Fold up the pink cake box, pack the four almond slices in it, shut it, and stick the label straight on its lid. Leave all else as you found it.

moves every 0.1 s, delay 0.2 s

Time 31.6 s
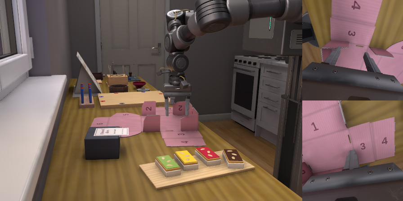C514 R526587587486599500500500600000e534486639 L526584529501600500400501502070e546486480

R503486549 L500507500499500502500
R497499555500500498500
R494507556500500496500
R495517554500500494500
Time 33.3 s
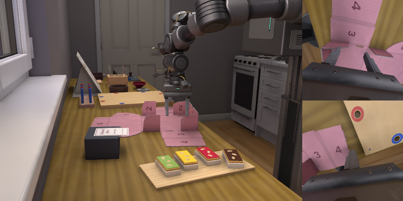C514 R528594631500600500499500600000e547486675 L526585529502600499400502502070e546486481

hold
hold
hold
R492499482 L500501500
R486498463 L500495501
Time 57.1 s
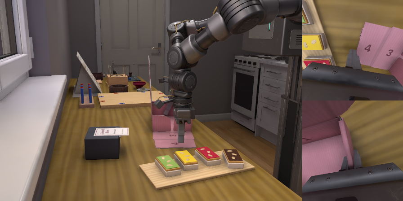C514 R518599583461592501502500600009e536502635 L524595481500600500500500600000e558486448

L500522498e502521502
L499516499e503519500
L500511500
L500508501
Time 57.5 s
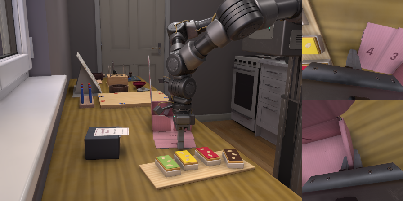C514 R518599583461592501502500600009e536502635 L524600481500600500500500600000e558490449

L499506503
L499506505
R499501500 L499506507
L500505509
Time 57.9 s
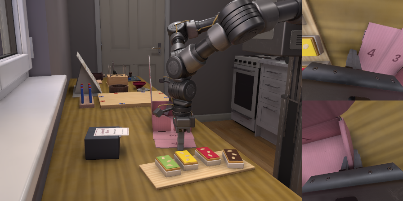C514 R518599583460592501502500600009e536502635 L524602481500600500500500600000e558493449

L500501510
L500496511
L499489509
L499483506
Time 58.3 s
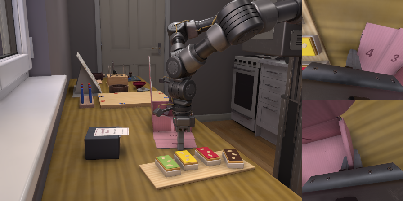C514 R518599583461592501501500600009e536502635 L524602482500600499500501600000e558493450

L500478508
L500474512
L499467520
L498464524
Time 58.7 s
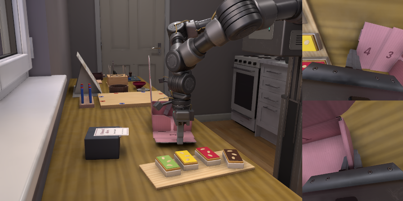C514 R518599584460592501501500600009e536502635 L524596484500600499500501600000e557490450

L499479505
L501501479
L501527469
L501541477
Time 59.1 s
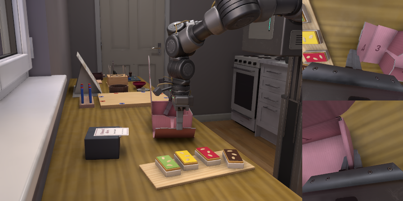C514 R518599584461592501502500600009e536502635 L523586488500600499500501600000e556484450

L501542491e500525506
L500532501500500500500
L499517504
hold
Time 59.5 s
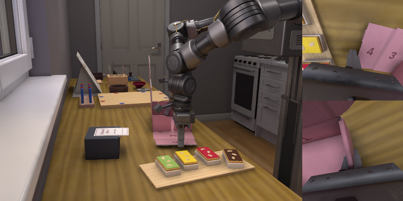C514 R518599583460592501501500600009e536502635 L524600480500600500500500600000e559491447

hold
hold
hold
L500503503
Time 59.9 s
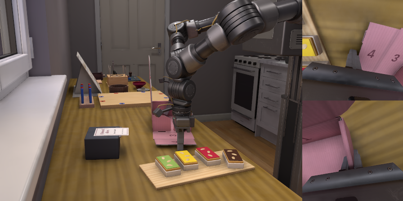C514 R518599583460592501501500600009e536502635 L524602481500600500500500600000e558494449

L499503506
L499498508
L499489512
L499475514
L499462519501500500512
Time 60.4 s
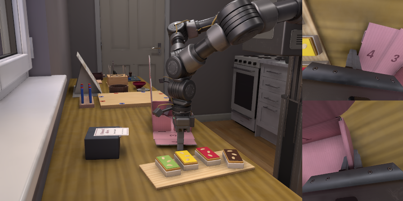C514 R518599583460592501501500600009e536502635 L523602482500600500500500600000e558494450

L499454528504500502500
L499452536507500503539
L499457541512500506500
L499465543517499508540e509488484
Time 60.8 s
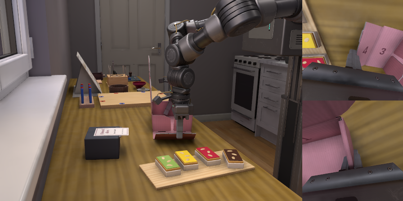C514 R518599584461592501501500600009e536502635 L523591489500600501500499600000e557487450

L499478547521498508540
L498489551523499507540
L499505552522499504540
L498514548520499502500
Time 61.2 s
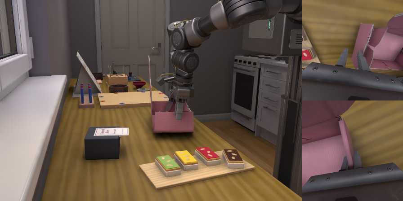C514 R518599584461592501501500600009e536502635 L523578502492598516500484599029e559482445

L498520543518499501500
L496521538515499503492
L495522529504498504500
L494522518491497506490
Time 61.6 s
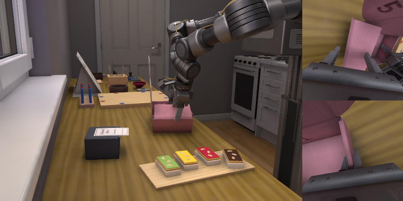C514 R518599584461592501501500600009e536502635 L523581522488589544500456590076e561493444

L492521509481497508500e478500535
L491521503478496509495e476497540
L490519498476496510500e477497543
L490519495477497510488
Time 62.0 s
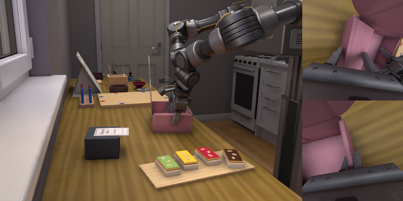C514 R518599583461592501502500600009e536502635 L521589530481590540500459591062e558499452

L490514492479498510500
L491509492483499510488
L492504491489499509500
L494502491493499507486
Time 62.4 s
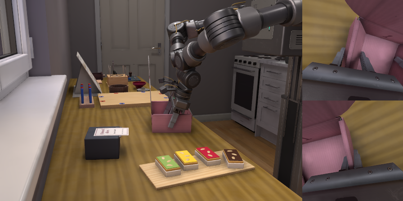C514 R518599583461592501502500600009e536502635 L518595530467594513500486599046e551499467

L496502491493500504500
L498502492489500502490
L498503492485500500500
L499503492485499500500
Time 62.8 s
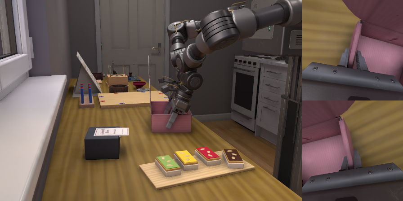C514 R518599583461592501502500600009e536502635 L516596527458591502500497600022e550499472

L499502495493499500500
L499502497502499500495
L499502499508500500500
L499501500510499500500
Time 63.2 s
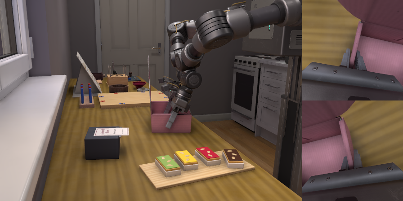C514 R518599583461592501503500600009e536502635 L515596525457590490500511599016e548499480

hold
L500500501503500500500
hold
hold
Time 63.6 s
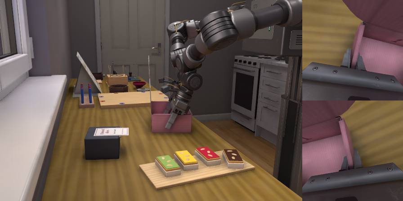C514 R518599583461592501502500600009e536502635 L515596525457591499500501600013e550499473

hold
R500500500500500500500
hold
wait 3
L500499500500500500497
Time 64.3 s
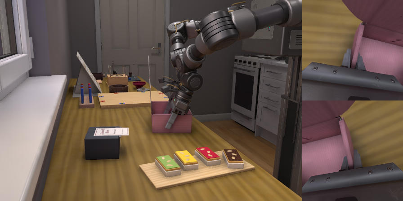C514 R518599583461592500502500600009e536502635 L515596525457591500500500600013e550500472

hold
L499501500
L499504500500500500497
L500507500
L500511499500499500500
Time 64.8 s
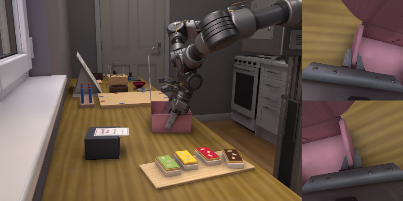C514 R518599583461592500502500600009e536502635 L515596525458591500501500600009e550499472

L500514499
L500518499
L500522499
L501525498500499499509
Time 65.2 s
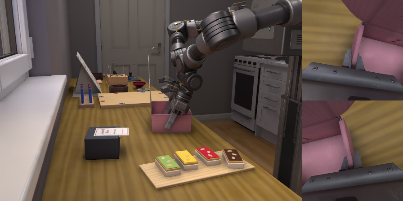C514 R518598583461592501502500600009e536502635 L515597526457590501501500600009e550500472

hold
L500521498
hold
hold
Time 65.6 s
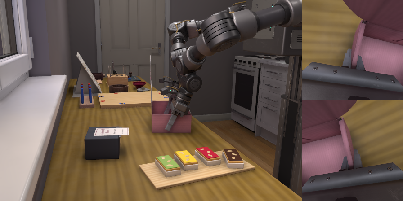C514 R518598583461592501503500600009e536502635 L516599526461592501501500600010e550501473

hold
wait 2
R499500500500499500519 L498508499500499503518
R500499500500500499500 L501500500500500500500
R503488499500500492500 L505486499500500494500
